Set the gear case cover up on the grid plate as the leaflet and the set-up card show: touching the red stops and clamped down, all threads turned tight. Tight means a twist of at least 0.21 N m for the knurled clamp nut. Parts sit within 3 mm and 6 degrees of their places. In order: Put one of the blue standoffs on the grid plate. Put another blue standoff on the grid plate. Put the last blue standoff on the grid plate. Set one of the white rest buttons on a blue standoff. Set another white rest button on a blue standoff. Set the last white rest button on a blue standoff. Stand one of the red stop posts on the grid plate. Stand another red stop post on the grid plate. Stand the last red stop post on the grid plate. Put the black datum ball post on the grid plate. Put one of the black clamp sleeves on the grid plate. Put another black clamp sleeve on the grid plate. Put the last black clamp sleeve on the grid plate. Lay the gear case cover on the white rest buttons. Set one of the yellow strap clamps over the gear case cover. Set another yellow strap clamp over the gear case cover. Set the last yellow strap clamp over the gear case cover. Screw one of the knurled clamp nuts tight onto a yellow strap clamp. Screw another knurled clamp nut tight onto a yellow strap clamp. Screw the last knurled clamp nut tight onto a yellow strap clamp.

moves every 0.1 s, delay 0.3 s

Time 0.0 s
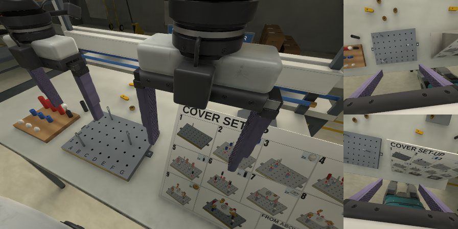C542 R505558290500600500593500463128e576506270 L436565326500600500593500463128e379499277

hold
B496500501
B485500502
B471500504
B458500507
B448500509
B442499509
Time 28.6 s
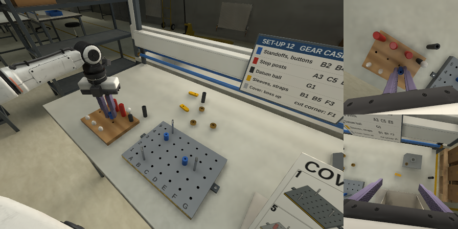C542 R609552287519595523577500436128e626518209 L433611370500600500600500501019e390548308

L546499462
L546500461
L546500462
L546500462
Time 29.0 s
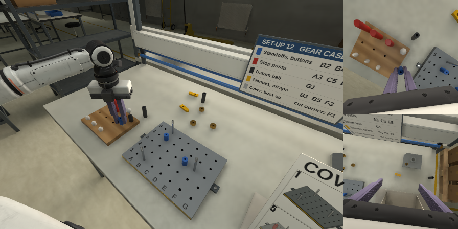C542 R609553287519595523577500436128e626518209 L452608354500600501600500501019e392548310

L544500463e525503515
L536503470e521503512
L527508479e518504509
L514515488e511507504
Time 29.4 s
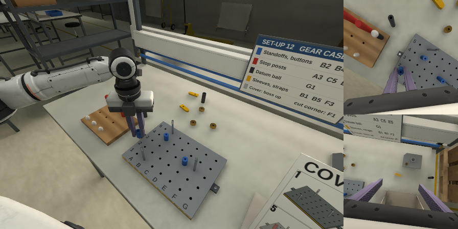C542 R609553287519595523577500436128e626518209 L472608338500600500600500501019e401550315

L505517496
L501512499
hold
hold
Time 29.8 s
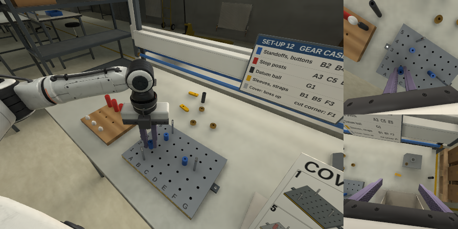C542 R609552287519595523577500436128e626518209 L479613332500600500600500501019e406553317

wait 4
L500501500
L499502501
L499504501
L500505500
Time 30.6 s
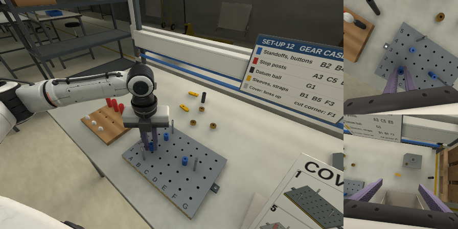C542 R609552287519595523577500436128e626518209 L479615332500600500600500500019e405553317

L500505500
L500504500
L500505500
L500505500
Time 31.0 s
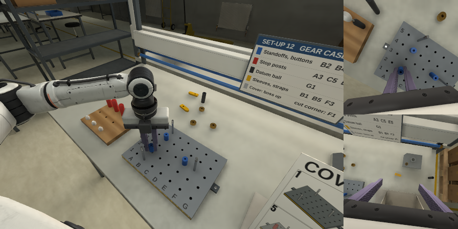C542 R609552287519595523577500436128e626518209 L479617332500600500600500500019e405554317

L500505500
L500505500
L500504500500500500510
L500502500500500500508
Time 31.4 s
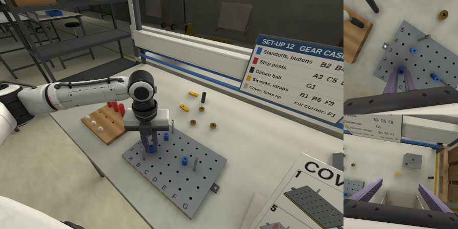C542 R609552287519595523577500436128e626518209 L479619332500600500600500500019e405555317

hold
hold
hold
hold
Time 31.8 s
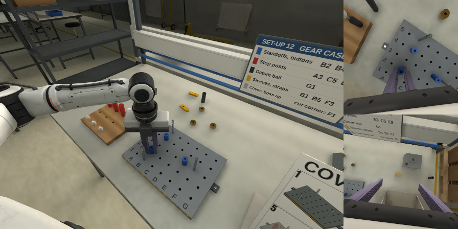C542 R609552287519595523577500436128e626518209 L479620332500600500600500501019e405555317

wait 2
L500488500
L499475501
L494463504
L486459508500500501508
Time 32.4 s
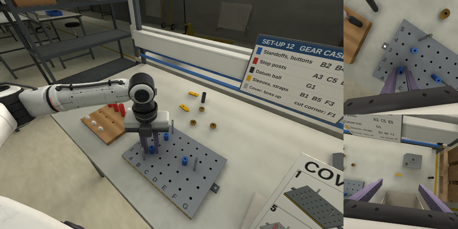C542 R609552287519595523577500436128e626518209 L479618332500600500600500500027e405555317

L472469516
L459485524
L450497528
L447504530e468492478
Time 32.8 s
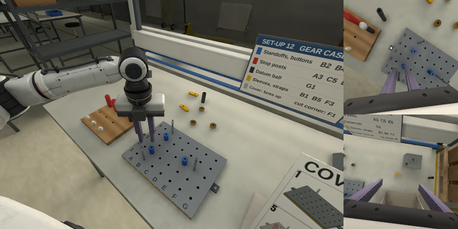C542 R609552287519595523577500436128e626518209 L474603335500600500600500500027e404550317

L447507531
L447506531
L447506530
L447507530
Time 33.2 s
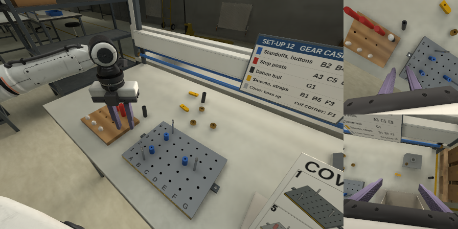C542 R609552287519595523577500436128e626518209 L453602347500600500600500500035e391546309

L447507531
L447506531
L447506531
L449507530
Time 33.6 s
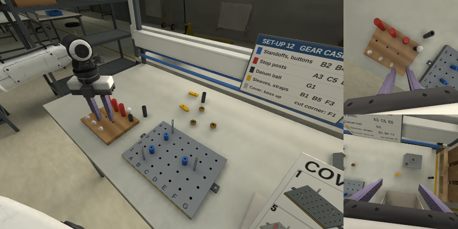C542 R609552287519595523577500436128e626518209 L426606362500600499600500500035e383545302

L457509525
L467512519
L482516512e504501503
L495518505
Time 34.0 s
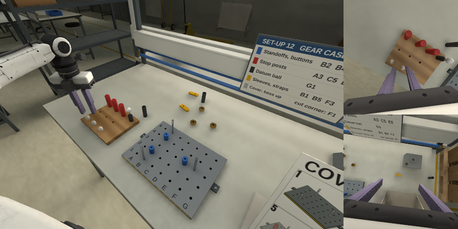C542 R609552287519595523577500436128e626518209 L406608373500600499600500501035e383546302

L500512501
L501505500
hold
hold
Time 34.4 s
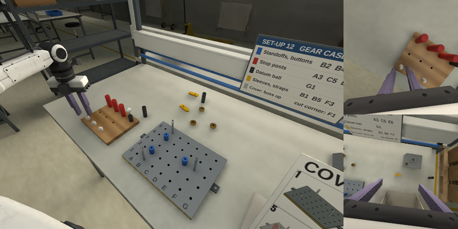C542 R609552287519595523577500436128e626518209 L399616377500600500600500500035e385547304

hold
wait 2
L501507501
L502514501
L502515500
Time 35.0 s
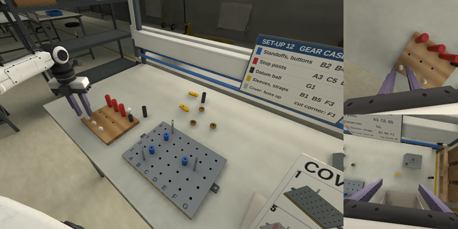C542 R609552287519595523577500436128e626518209 L400616377499600500600501500035e385547304

L500511500500499499500
L500506500
hold
hold
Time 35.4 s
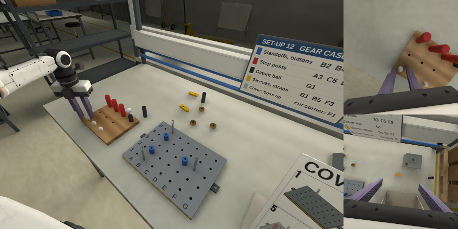C542 R609552287519595523577500436128e626518209 L400620378499600500600501500035e386549304

L500500500500500500465
hold
hold
hold
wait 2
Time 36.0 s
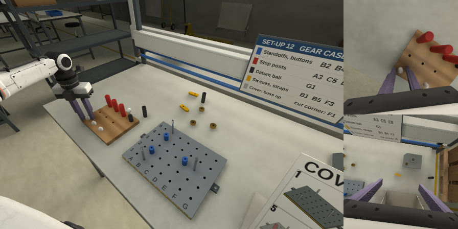C542 R609552287519595523577500436128e626518209 L400622378500600500600500501035e386549304

hold
hold
hold
hold
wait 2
